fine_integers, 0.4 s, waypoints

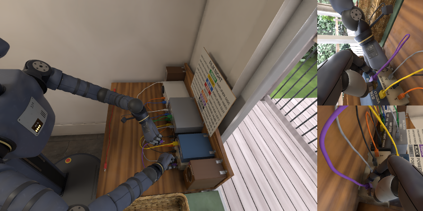R 715 -132 38, 69 -6 -72, 16 98 7, 0, tips 4 37 123, 18 53 126, 7 45 62, -10 43 56, -22 42 51. L 640 -50 162, 64 -1 -76, 1 100 0, 2, tips 15 -35 124, 17 -57 126, 7 -45 62, -10 -43 56, -22 -42 50. Base. Camera 532 -439 870, 14 66 -74, 99 -12 9
71461,-13176,3787,2223,23659,67,0,357,3671,12336,1815,5323,12603,666,4499,6213,-1007,4330,5557,-2195,4184,5055,63965,-5041,16236,161,24412,-73,156,1513,-3475,12441,1675,-5738,12608,669,-4524,6200,-1004,-4328,5573,-2193,-4226,5043,0,0,0

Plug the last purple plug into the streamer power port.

71460,-13186,3789,2228,23658,61,0,1425,5081,12027,1917,3903,11996,663,4504,6210,-999,4286,5562,-2146,4153,5088,63963,-5058,16236,163,24413,-72,0,1781,-4921,11965,1858,-4269,12053,660,-4510,6233,-1012,-4383,5521,-2155,-4224,5037,21,0,2
